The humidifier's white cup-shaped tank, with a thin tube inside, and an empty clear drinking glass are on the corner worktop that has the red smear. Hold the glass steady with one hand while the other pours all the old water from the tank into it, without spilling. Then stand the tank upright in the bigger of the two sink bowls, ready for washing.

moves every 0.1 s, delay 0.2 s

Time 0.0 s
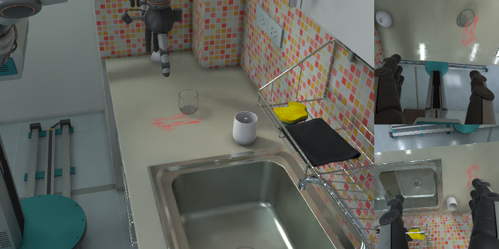C535 R484634517500600500477500597126t500425645i523574647m500574647r477574647e412575475 L460644634500600500523500403126t500576645i523426647m500426647r477426647e411598699

hold
R500503500 L500503500
R500509500e500509500 L500509500e500509500
R500517500e500518500 L500517500e500518500
R501524500e500523500 L500524500e500523500
R501527500e500523499 L501527500e501524501
R500524500e500522499 L500524500e501522500
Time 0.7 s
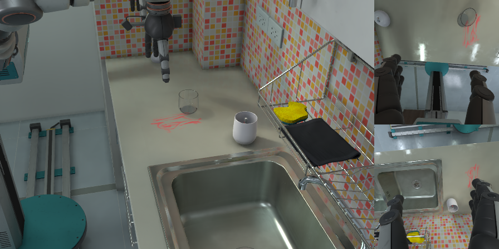C535 R484641517500600500477500597126t500425645i523574647m500574647r477574647e412581475 L460651634500600500523500403126t500576645i523426647m500426647r477426647e411604699

R500520500e500520500 L500520500e500520500
R499518500e500520500 L500518500e500519500
R499515500e499519501 L500515500e500518499
R500508500e499512501 Le499511499
hold
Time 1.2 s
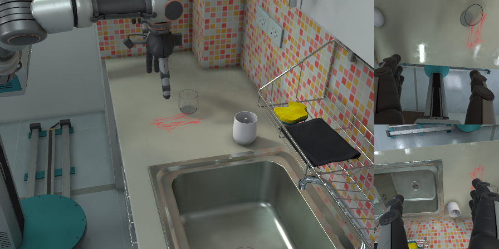C535 R484652517500600500477500597126t500425645i523574647m500574647r477574647e412592475 L461662634500600500523500403126t500576645i523426647m500426647r477426647e411616699

R500499500
L499501500
hold
hold
R501504498500503499500 L504502498500500498500
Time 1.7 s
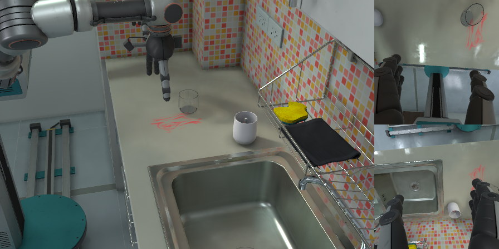C535 R484653517500600500477500597126t500425645i523574647m500574647r477574647e412593475 L460662634500600500523500403126t500576645i523426647m500426647r477426647e411616699

R500509494500507497500 L509505496500499496500t500499500
R499517488500513494500t500504502i500498501m500498501r500498501 L517508493500498493500i500501500m500501500r500501500
R498525482502519492500t500501500i500499500m500499500r500499500 L527511490501498489500t500499500i500502500m500502500r500502500
R493535476508525491500t500503502i500498501m500498501r500498501 L537514485500498484500t500497502i500502501m500502501r500502501
R488543475514529491500t500510504i500495502m500495502r500495502 L545516481498497480500t500498500i500501500m500501500r500501500
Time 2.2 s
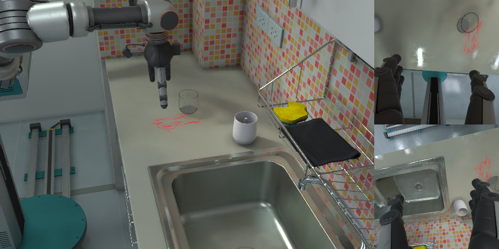C535 R484660512508600500496500600126t500426646i523573647m500573647r477573647e408596470 L468666631510599501525498403126t500575645i523427647m500427647r477427647e413617696

R485543483520528493500t500502499i500498499m500498499r500498499 L549516478497497478500t500497501i500501500m500501500r500501500
R485539493525525494500t500507502i500497501m500497501r500497501e468569452 L550515477496498478500t500500499
R489531503524519496500t500495497i500503498m500503498r500503498e475575461 L549513478494500478500t500498500i500501500m500501500r500501500
R494522509522514498500t500498499i500501500m500501500r500501500e482560476 L547511478492501477500t500502499i500500499m500500499r500500499
R499516513521512498500t500494498i500502499m500502499r500502499e484535487 L547511477491503476500t500499500i500501500m500501500r500501500
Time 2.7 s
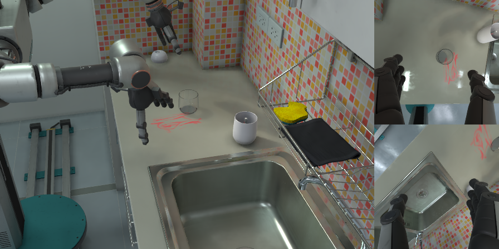C535 R478680506526592529539463584120t500432647i523570648m500570648r477570648e392626446 L494674619546589495525482405125t500572646i523429647m500429647r477429647e418622688

R502512517522511498500t500500499 L548510476489505475500t500489503i500506502m500506502r500506502
R507510519526513498500t500510503i500495502m500495502r500495502 L545509475487509474500t500498500i500503500m500503500r500503500
R514508521531515498500t500501499i500498500m500498500r500498500 L542508475487512473500t500494502i500504501m500504501r500504501
R523505521533517498500t500502498i500497499m500497499r500497499 L535507481488515473500t500505498i500497499m500497499r500497499
R530503519533519499500 L525508486490518475500t500500498i500502499m500502499r500502499
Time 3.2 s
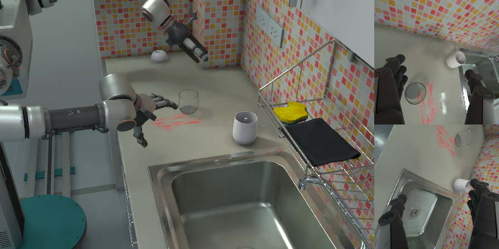C535 R481686517540570560554430546118t500433647i523568648m500568648r477568648e386637442 L520678606577557472499457410116t500567647i523434648m500434648r477434648e422635685

R534503517530519500500t500501499i500497499m500497499r500497499 L515508493493518478500t500499498e499524509
R537503514527518502500t500506502i500497501m500497501r500497501 L507508498496517481500t500498500i500499500m500499500r500499500
R537504512523517503500t500499500i500499500m500499500r500499500 L502507501498517483500t500488502i500505501m500505501r500505501
R537505510520516505500t500502500i500498500m500498500r500498500 L498509504500518485500t500498500i500503500m500503500r500503500
R542511513520517509500t500510502i500494501m500494501r500494501 L491513508503520485500t500497500i500502500m500502500r500502500
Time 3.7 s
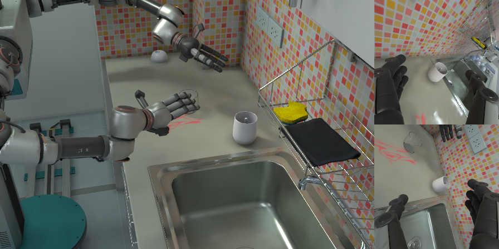C535 R499687526561535571561422486113t500435646i523565647m500565647r477565647e392652443 L527682601578522442455456423113t500565646i523434647m500434647r477434647e422644688

R551517517521520514500t500501499i500498500m500498500r500498500 L485518512505523484500t500505498i500498499m500498499r500498499
R556522524520521519500t500502500i500499500m500499500r500499500e544537527 L479525517508526485500t500501500i500499500m500499500r500499500
R555525530518520524500t500495498i500502499m500502499r500502499e549527533 L473531521510528487500t500490502i500506501m500506501r500506501
R548526533513519528500t500499499i500501499m500501499r500501499e550514536 L469533525512527489500t500498500i500502500m500502500r500502500
R539526533508518531500t500510501i500495501m500495501r500495501 L468533528513525492500t500493500i500503500m500503500r500503500
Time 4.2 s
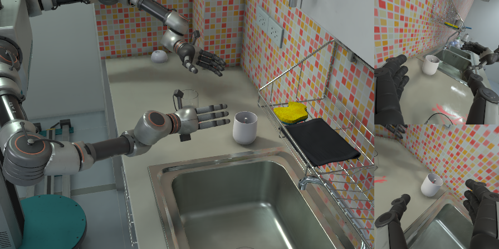C535 R526697537574531560567457440108t500437646i523562647m500562647r477562647e413670454 L517693607550513414416482449108t500563646i523437647m500437647r477437647e422643687

R528520528504516530500t500502500i500497500m500497500r500497500 L472529527513521494500t500505498i500498499m500498499r500498499
R518513521501514527500t500507501i500496501m500496501r500496501 L477525523511517496500t500500499i500500499m500500499r500500499
R510507512498511522500t500496499i500501499m500501499r500501499 L483518518508513498500t500489501i500507501m500507501r500507501
R505502506498509516500t500500499i500499500m500499500r500499500 L488512513506509499500t500500499i500502500m500502500r500502500
R502500503498506510500t500496498i500501499m500501499r500501499 L492508509505506500500
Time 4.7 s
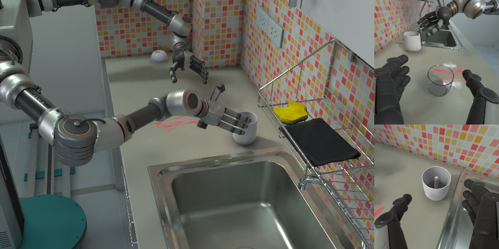C535 R539707551564563545560495420100t500442646i523559647m500559647r477559647e434668472 L503708621519527406402499480100t500559646i523441647m500441647r477441647e422646688

R501499501498504506500t500499500 L495506506503504500500
R500500500499502504500t500499500 L497504504502503500500
Lt500502500
hold
hold
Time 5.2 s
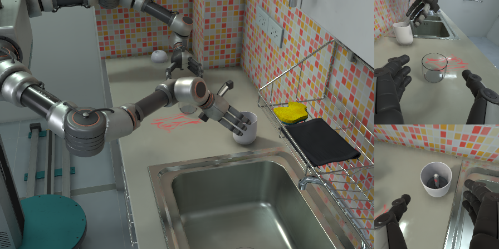C535 R539707552559571539555500417104t500439645i523560646m500560646r477560646e437666476 L500711624512533406401500487102t500560645i523441647m500441647r477441647e423647687

R509507506t500501500i500498500m500498500r500498500 L503510492t500498500
R517516512t500505500i500494500m500494500r500494500 L505520483t500494500i500504500m500504500r500504500
R523525516e516508526 L508527474
R525527517499501499500i500494500m500494500r500494500e516509529 L509526470500499499500i500504500m500504500r500504500
R521522514i500494500m500494500r500494500 L506519471i500504500m500504500r500504500
